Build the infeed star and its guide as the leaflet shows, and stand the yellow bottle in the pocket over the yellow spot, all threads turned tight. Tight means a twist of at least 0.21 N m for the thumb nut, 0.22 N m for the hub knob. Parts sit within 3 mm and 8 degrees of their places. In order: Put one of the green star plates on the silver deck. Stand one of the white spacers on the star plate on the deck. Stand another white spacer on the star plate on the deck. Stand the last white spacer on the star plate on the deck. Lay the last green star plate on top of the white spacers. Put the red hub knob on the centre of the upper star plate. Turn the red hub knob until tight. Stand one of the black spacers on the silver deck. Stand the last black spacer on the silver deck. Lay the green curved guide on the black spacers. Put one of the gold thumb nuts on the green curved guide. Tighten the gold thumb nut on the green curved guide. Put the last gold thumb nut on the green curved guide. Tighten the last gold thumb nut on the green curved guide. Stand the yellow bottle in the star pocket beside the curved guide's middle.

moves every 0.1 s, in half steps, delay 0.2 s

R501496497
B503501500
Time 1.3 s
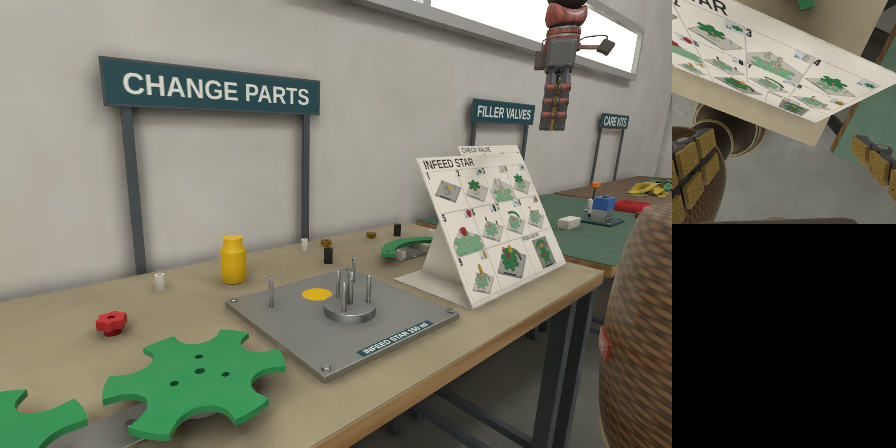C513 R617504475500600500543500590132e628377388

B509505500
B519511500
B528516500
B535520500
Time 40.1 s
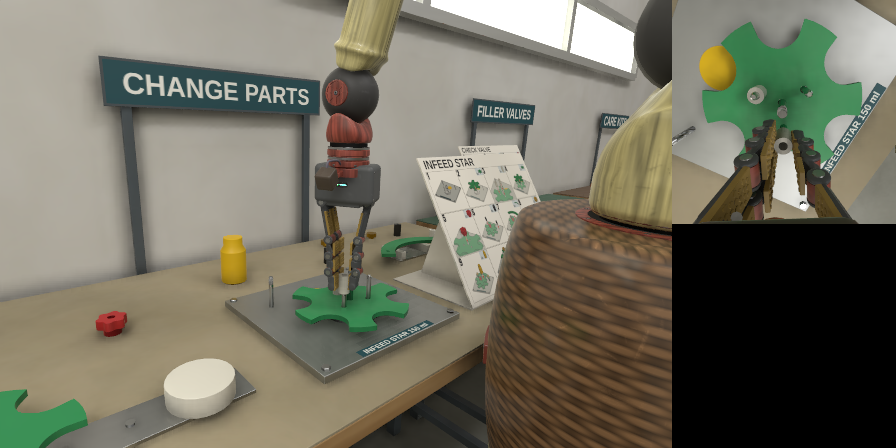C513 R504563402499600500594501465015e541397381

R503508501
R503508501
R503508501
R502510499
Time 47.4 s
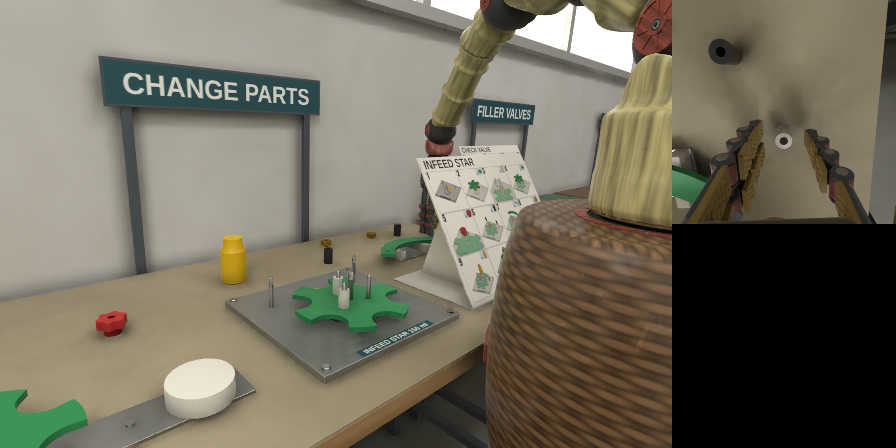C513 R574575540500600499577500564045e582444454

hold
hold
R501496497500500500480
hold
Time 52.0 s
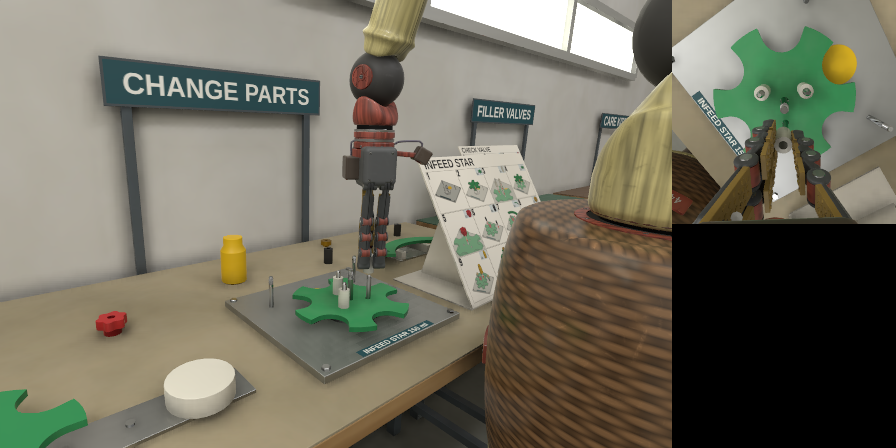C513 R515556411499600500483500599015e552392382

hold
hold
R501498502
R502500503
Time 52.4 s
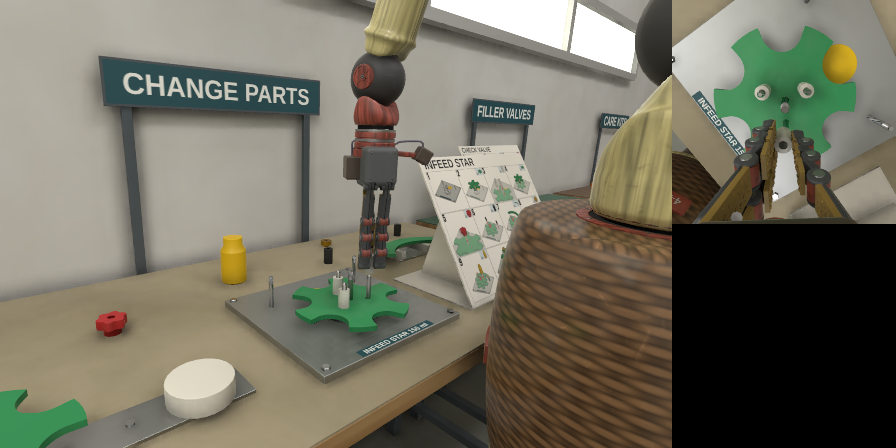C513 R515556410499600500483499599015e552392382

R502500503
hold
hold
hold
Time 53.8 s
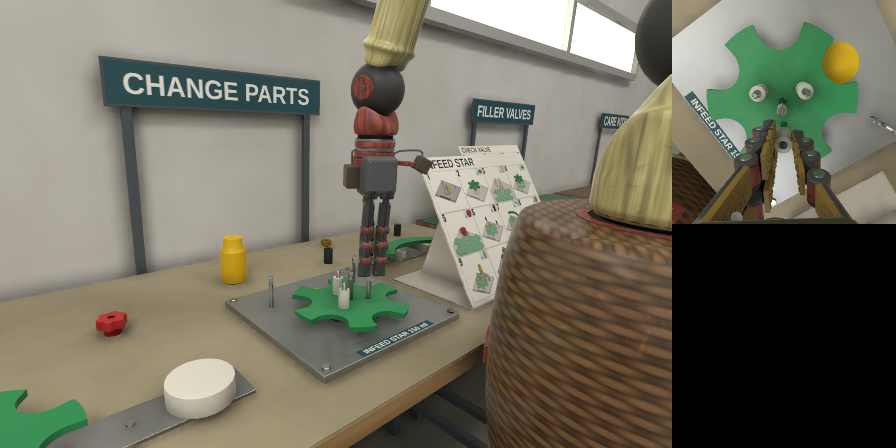C513 R515560411500600500483499599016e549395385

R500508500
R500508500
R502508499
R502510499
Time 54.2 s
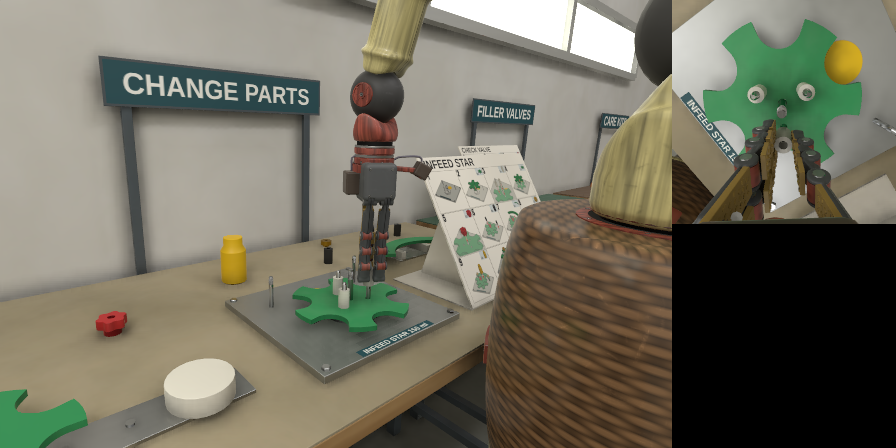C513 R515562411500600500483500599015e548397386

R500510500
R500510500
R500508500
R502508499
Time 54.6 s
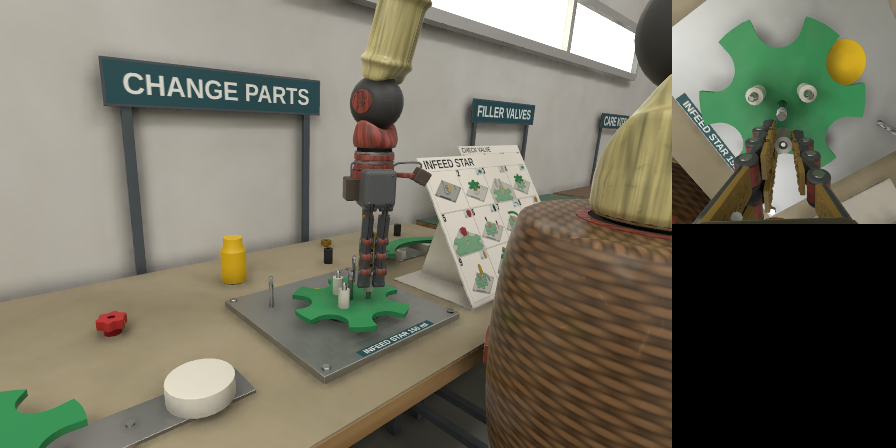C513 R515565411500600500483500599016e546398387

R502508499
R500508500
R500508500
R500506500
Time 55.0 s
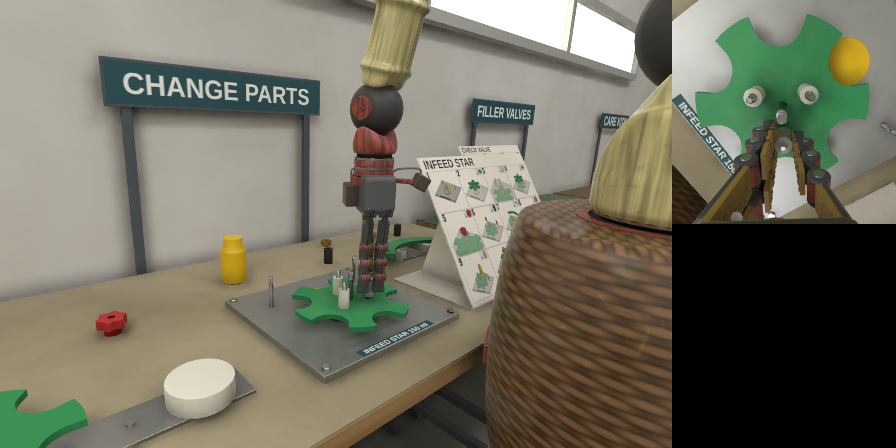C513 R515567411499600501483499599015e545400388

R500504500
R500502500
R502498499
hold
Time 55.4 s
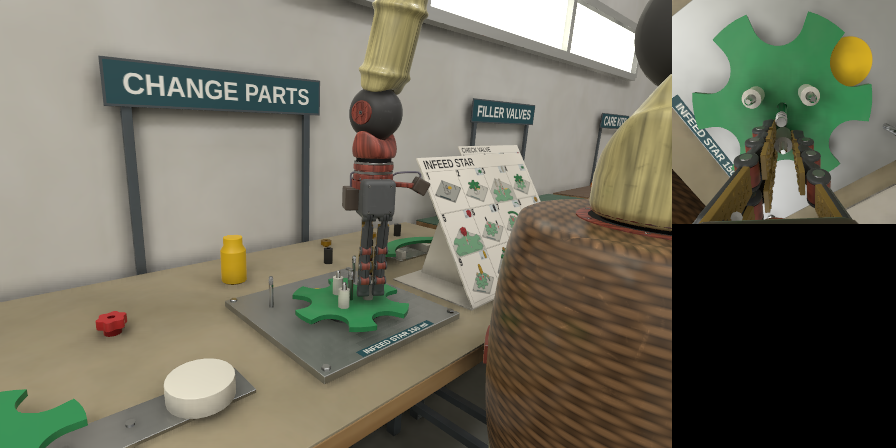C513 R515568411500600500483500599015e544401389

hold
hold
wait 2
R502498499500500500515
hold
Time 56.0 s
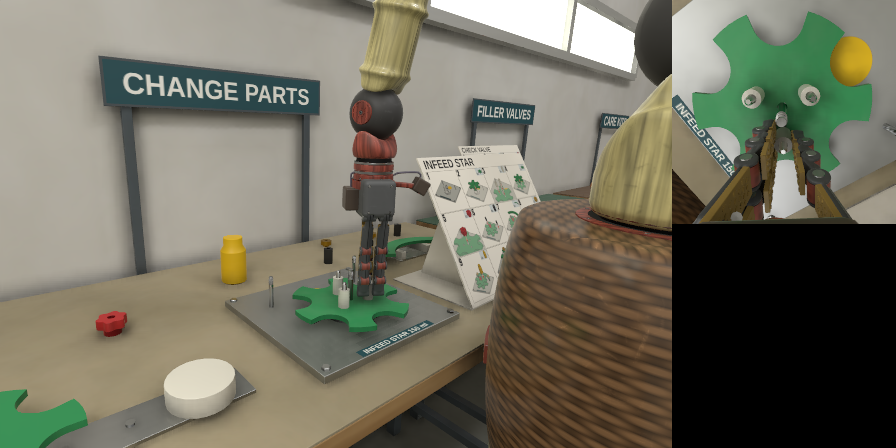C513 R515568411500600500483499599015e544401389

hold
hold
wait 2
R501496502
hold
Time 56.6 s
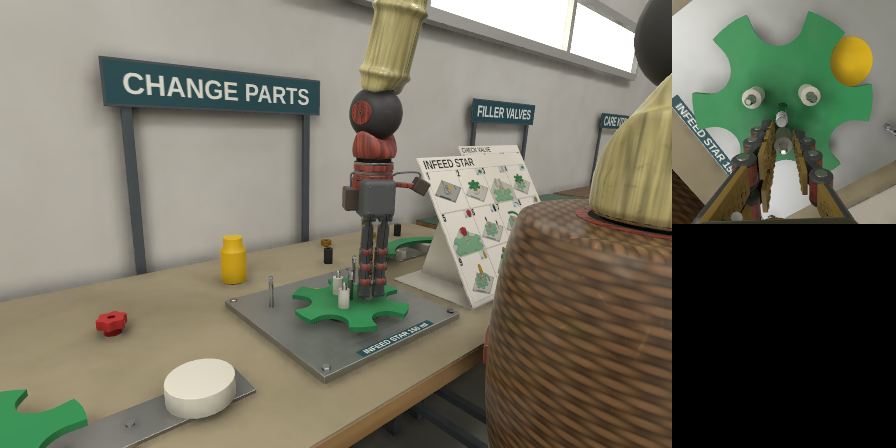C513 R515569411500600500483500599022e544401389

hold
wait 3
R503496498
hold
hold
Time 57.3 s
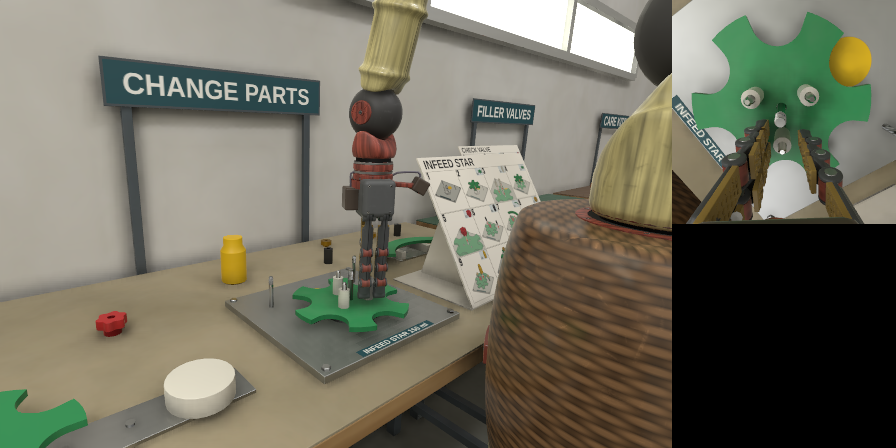C513 R515568412500600500483500599031e544401389

hold
R502470499
R500440496500502500540
R488414484501508502540
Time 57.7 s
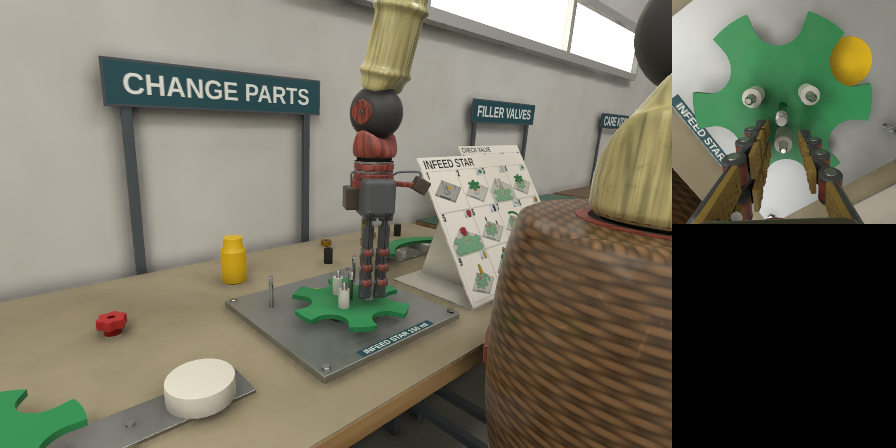C513 R515568411500600500483499599031e544401389

R474410465500514500540
R449428440500518500540
R430456421499520498540
R420486408499522498540
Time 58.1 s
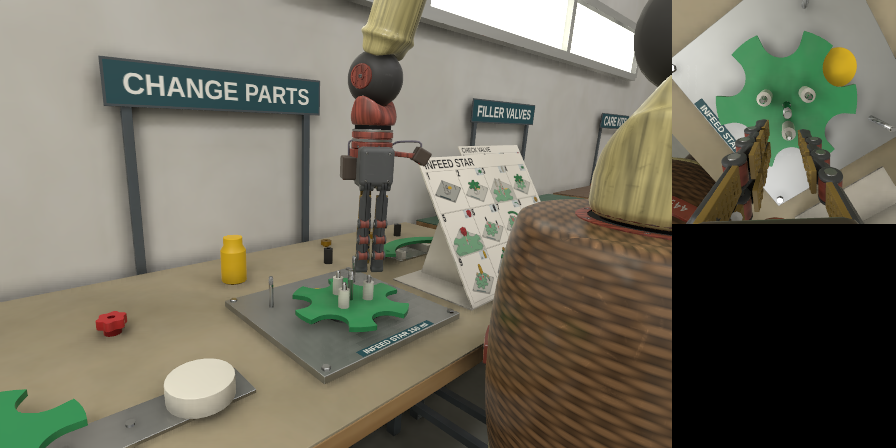C513 R513554408499600501488499599031e552391380

R416502406498522501540
R420512404498524501540
R421512406498524501540
R422514407498526501540
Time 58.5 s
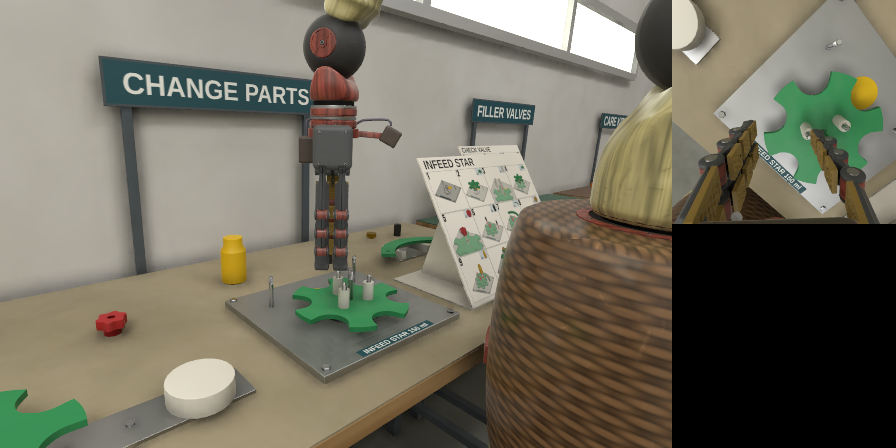C513 R497549391500600502503498600062e547390369

R422514407497526502540
R419516407497526502540
R419514407497526502534
R419514407498526501500
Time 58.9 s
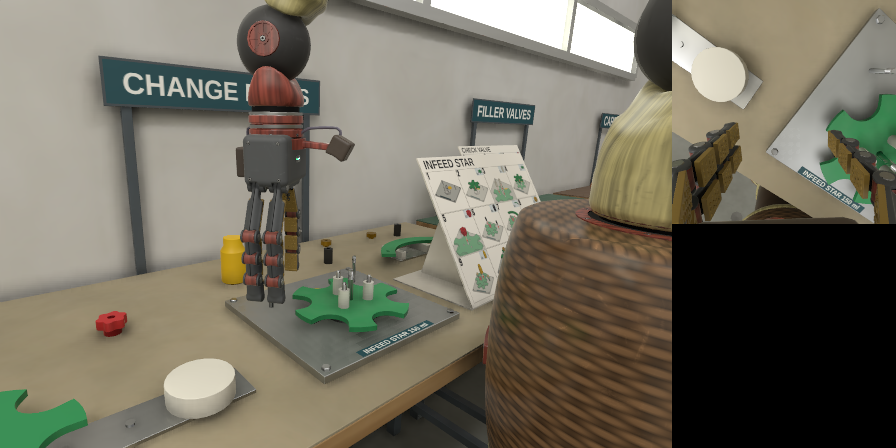C513 R480552371500600502521498598098e536394361

R419514407499526503500
R418516405498526504500
R418516405497526502500
R419514407497526502500
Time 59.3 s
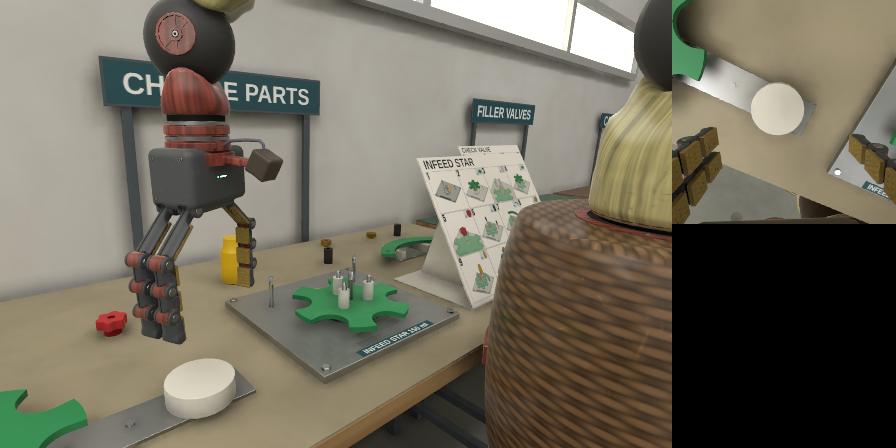C513 R463555352501600502539498592131e525401351

R419516407498524501500
R419516407499522503500
R422518407499522503500
R429522415497520502500
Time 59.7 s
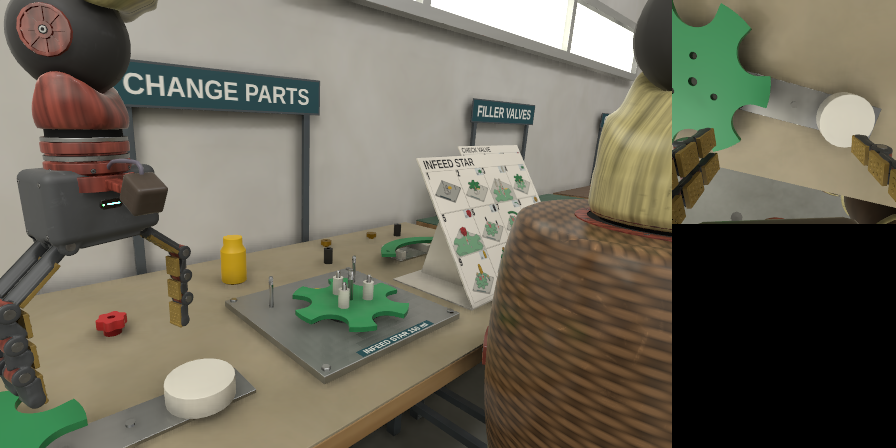C513 R446559333501600501555499584132e514410341

R439528427497516502500
R456532452497510502500
R475532471499506503500
R493520488499504503500
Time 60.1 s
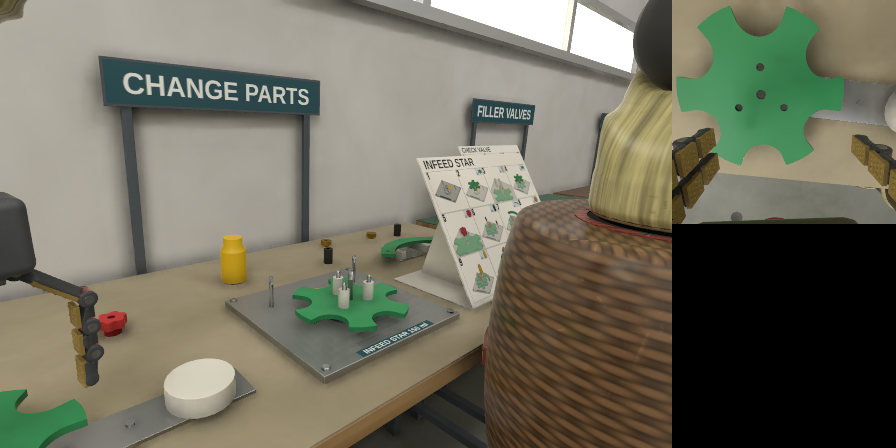C513 R431564315501600501566499575132e505421332

hold
R503496501
hold
hold
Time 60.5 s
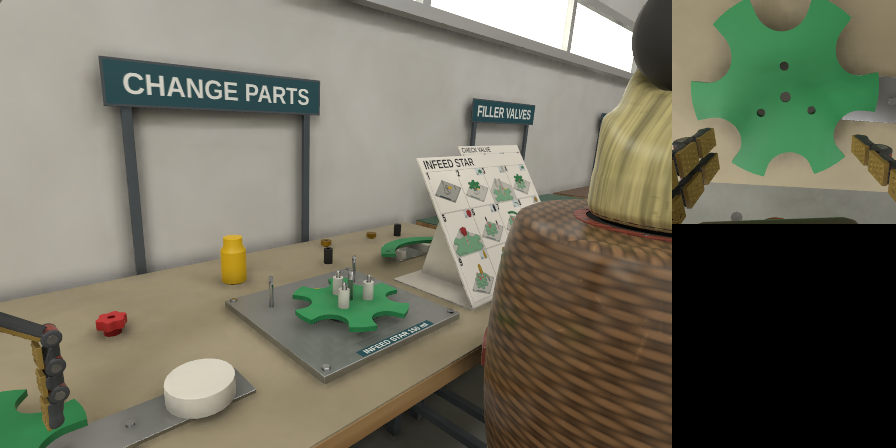C513 R427569311500600501569499573132e502426329

hold
R503510501
R502522499
R503530498
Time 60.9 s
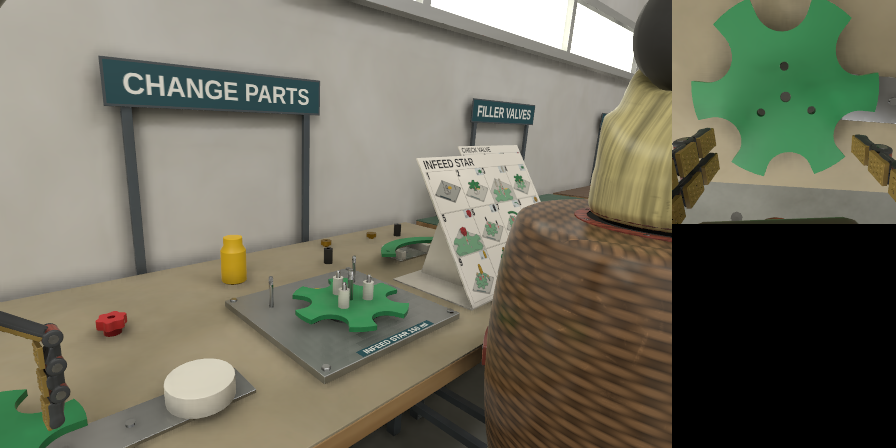C513 R427569311500600501569500573132e502426329

R503526498
R504520500
R503512501498500501500
R503504501
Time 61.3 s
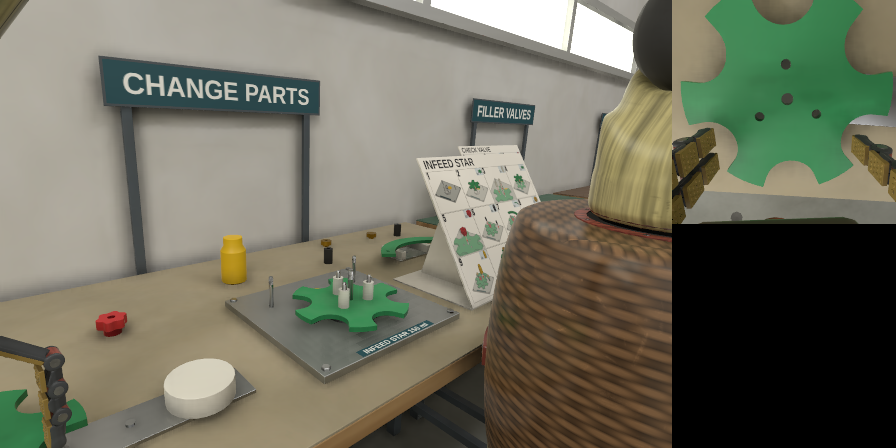C513 R427575310500600501569499573132e500430329

hold
hold
R503496501500500500477
hold
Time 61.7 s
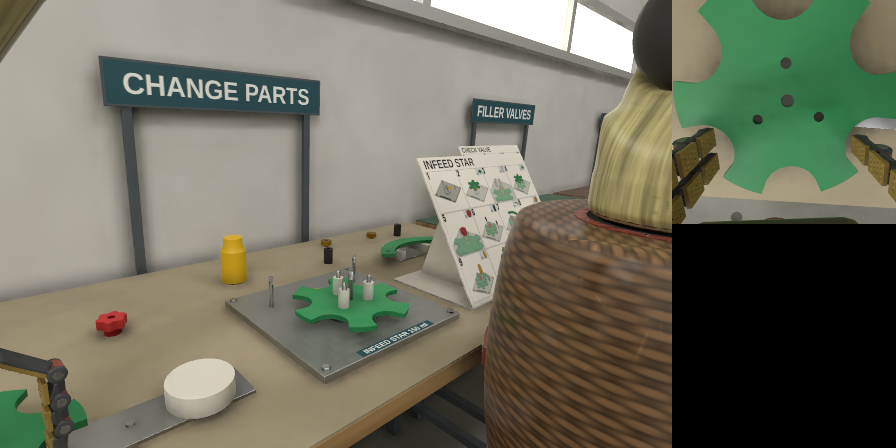C513 R427577310500600500569500573132e500432329

hold
hold
hold
hold
hold
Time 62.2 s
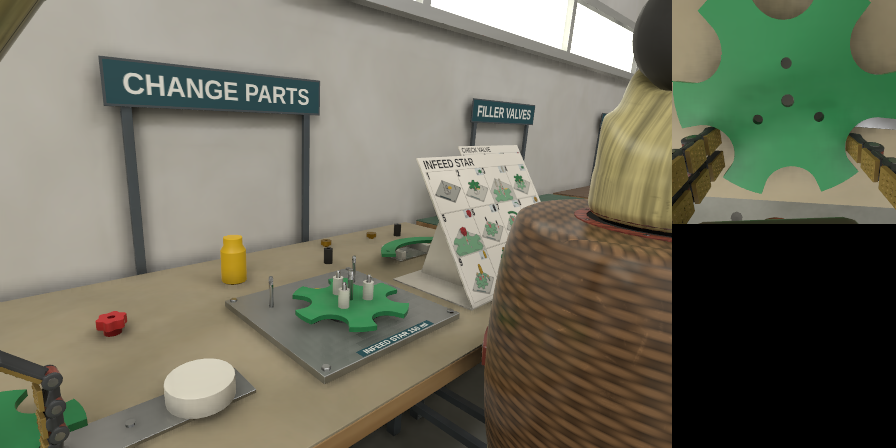C513 R427577310500600500569500573120e500432329

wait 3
R503496501500500500490
R504492502
R510474508
R523452521
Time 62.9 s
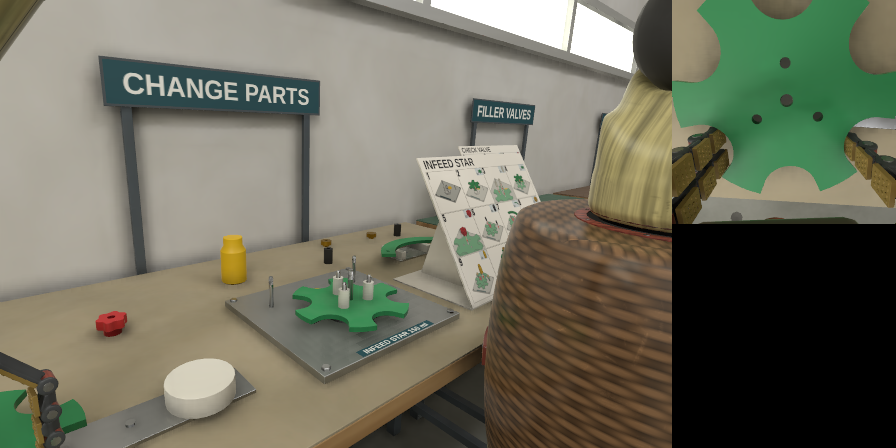C513 R427577310500600500569500573117e499432329

R548444548499502503500
R577452575500504500500
R592466592
R591472594502504499500
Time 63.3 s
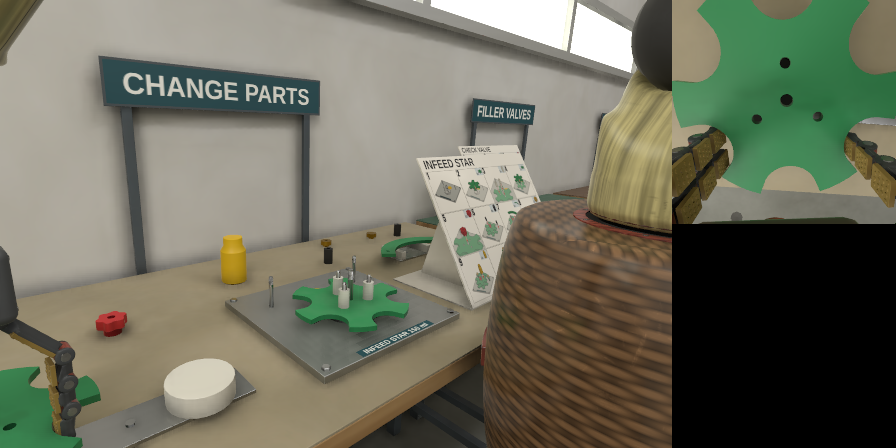C513 R431570315499600500569501573116e504424332

R594478595
R594480595503504498500
R596480596502504496500
R595480597501504497500
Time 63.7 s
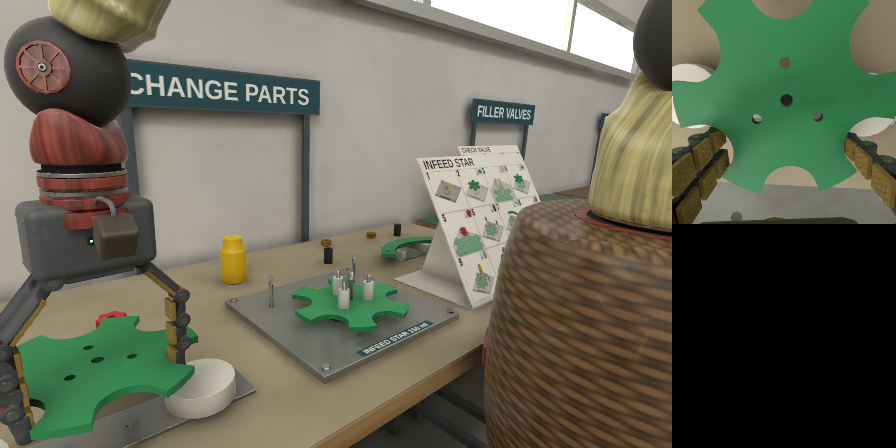C513 R450565334499600499571501571116e514411342

R595480597502504499500
R595480597502504499500
R596480596503504498500
R594480595503504498500
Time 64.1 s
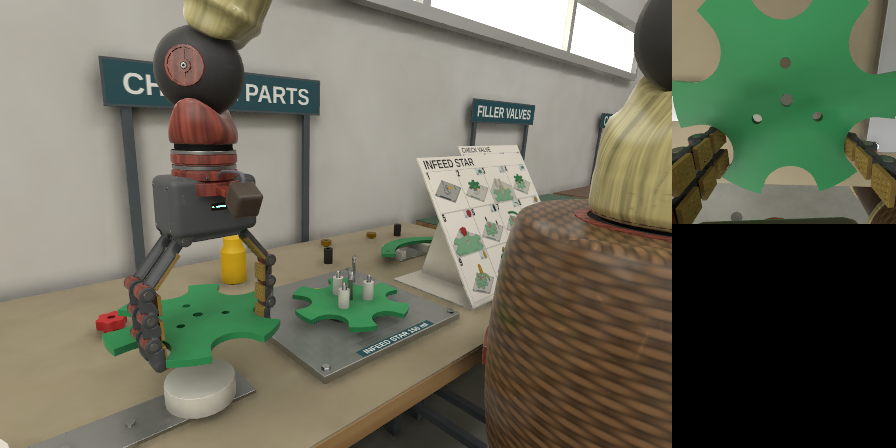C513 R469561353499600499573501569116e525402353

R594480595503504498500
R594480595502504499500
R595482597
R594486595502502499500
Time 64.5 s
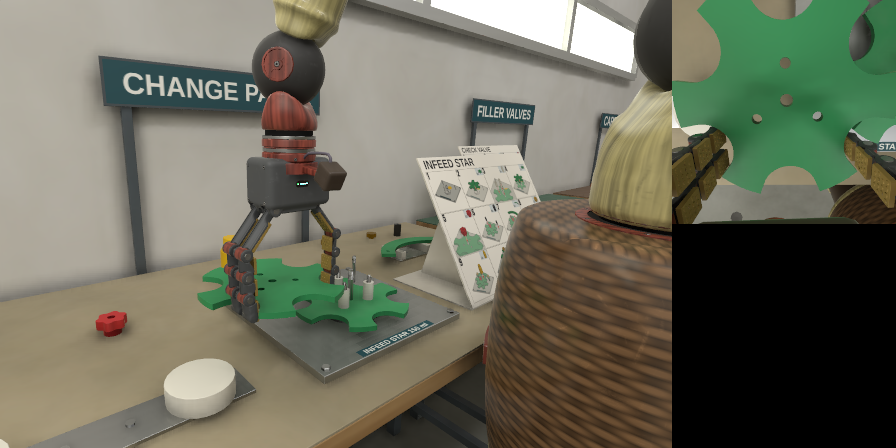C513 R488558373499600500575501567116e537396363

R588494589503504498500
R576502578
R552516555
R529526532
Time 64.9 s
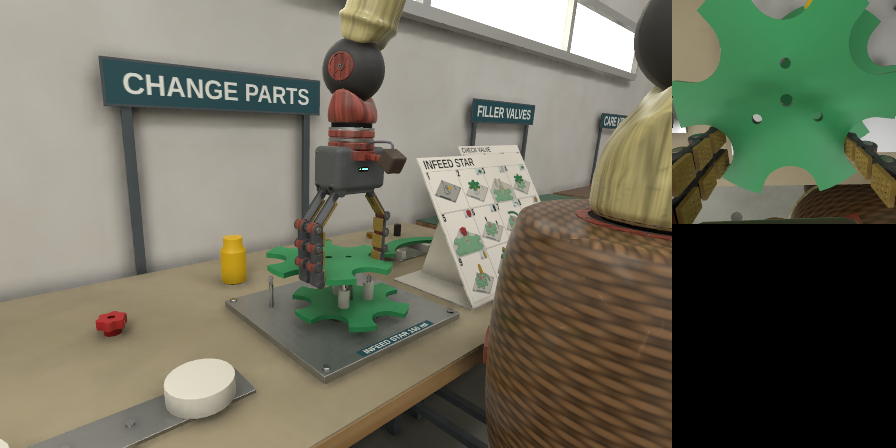C513 R507556392499600499576501565116e548392373

R512522512
hold
hold
R503496501
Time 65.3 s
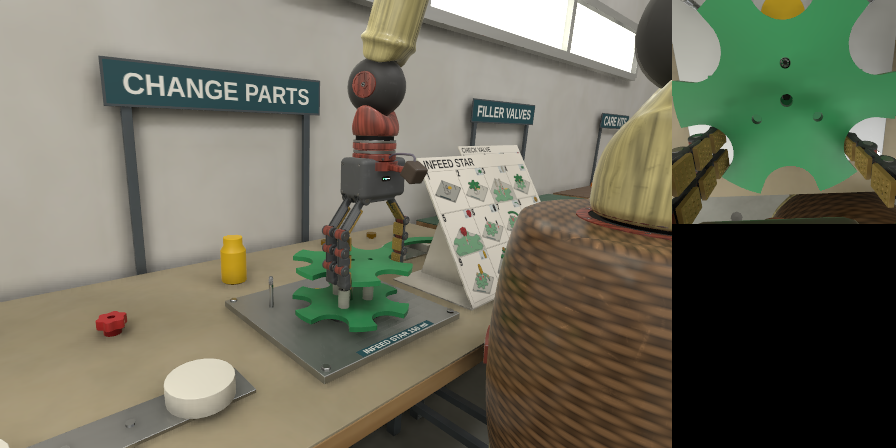C513 R514560400500600500577500564116e548394378

hold
hold
R501496502
R501496502
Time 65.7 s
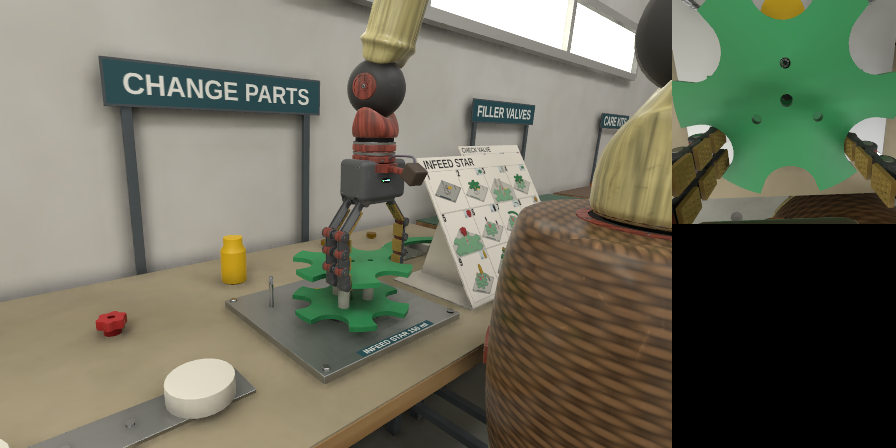C513 R514560400500600501576499565116e548394378

R501496502
hold
hold
hold
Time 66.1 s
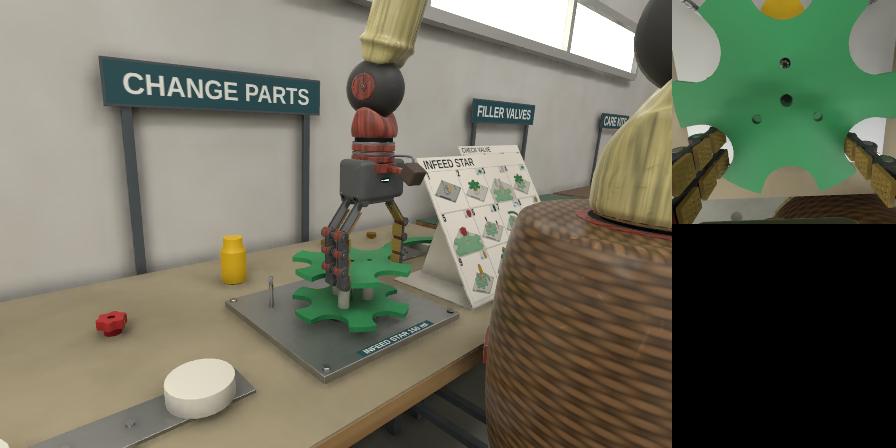C513 R514560400500600501576499564116e548394379

R503500501
R503504501500502500500
R503508501
R502508499
R502508499501500502500
R501506502
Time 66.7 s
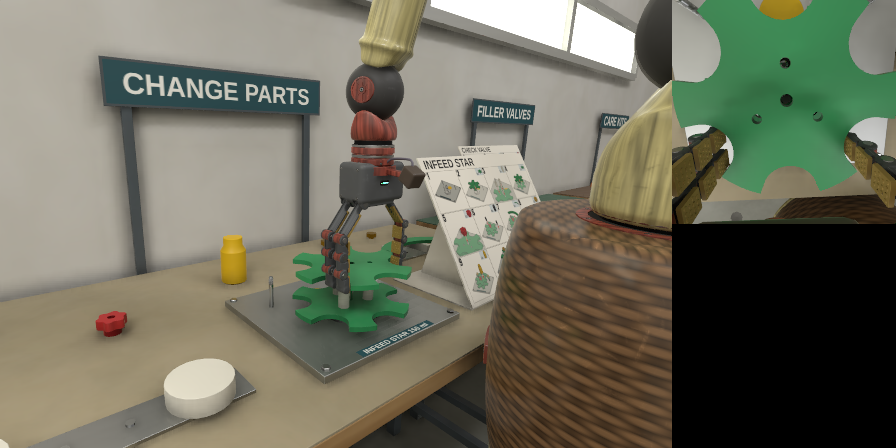C513 R514562400501600501577499564116e547395379

R503506501
R503508501
R503508501
R503508501
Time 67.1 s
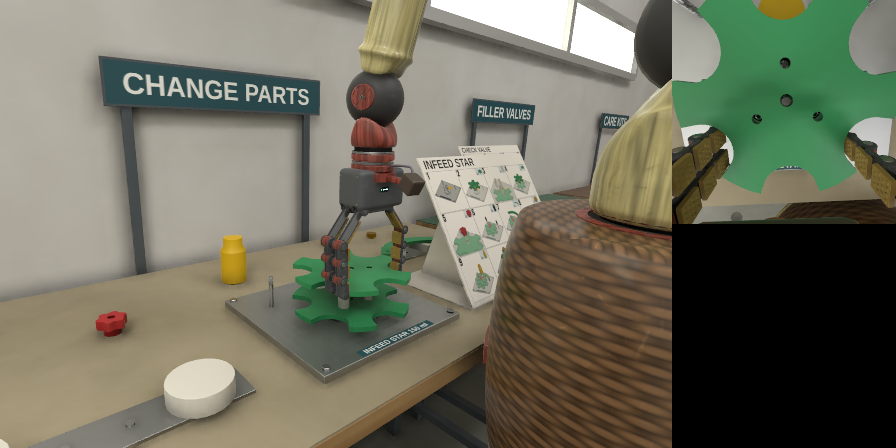C513 R514564400500600501577499564116e545397380

R502508499
R503508501
R501506502
R501504502
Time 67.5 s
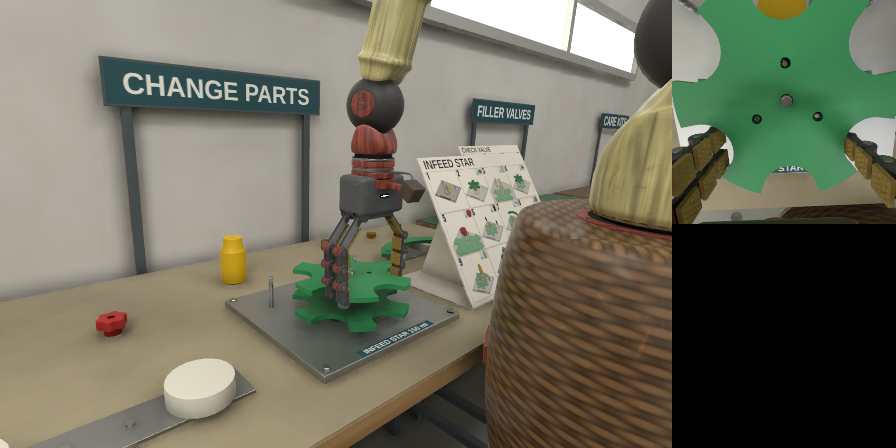C513 R514566400500600501577499564116e544399381

R503502501
R503502501
hold
R503496501
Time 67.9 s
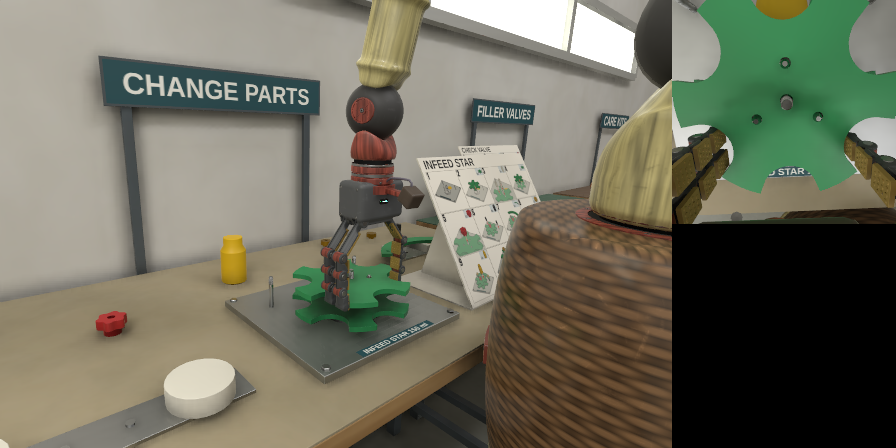C513 R514568400500600501577499564116e543400382

hold
hold
hold
hold
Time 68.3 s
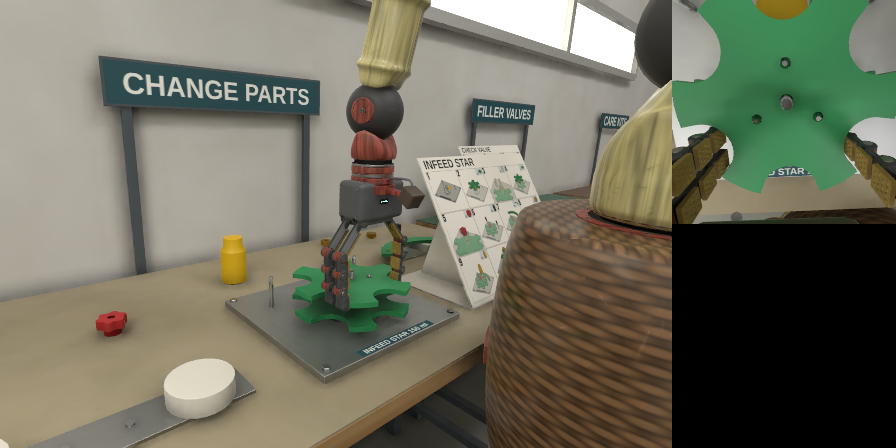C513 R514568400500600501577499564116e543400382

hold
R503498501500500500516
hold
hold
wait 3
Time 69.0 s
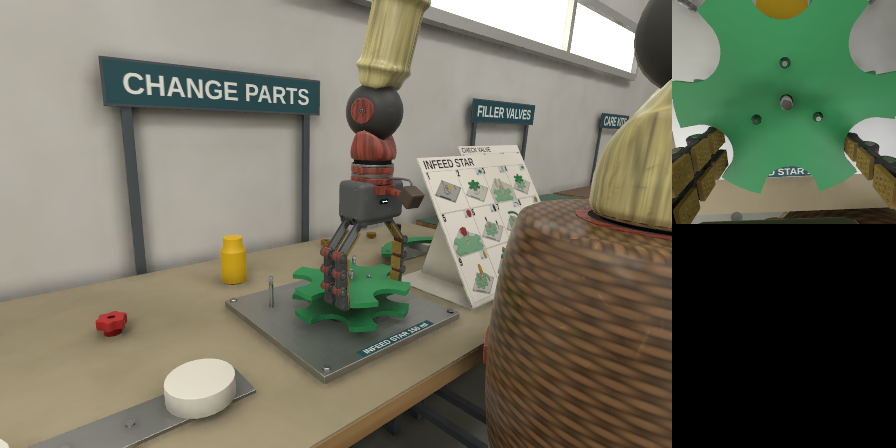C513 R514568400500600501577499564121e542400382

hold
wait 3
R503496498
hold
hold
